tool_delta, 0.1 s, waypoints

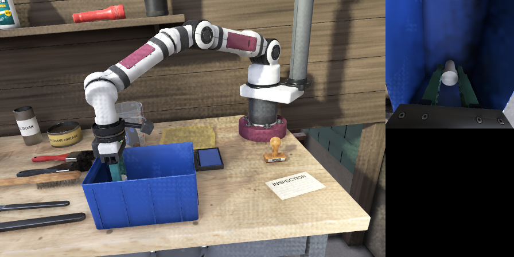R -197 373 519, 0 100 0, 5 0 -100, 29. Camera 426, -3 40 91, 100 8 0

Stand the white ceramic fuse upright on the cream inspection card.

R499500463500500500471
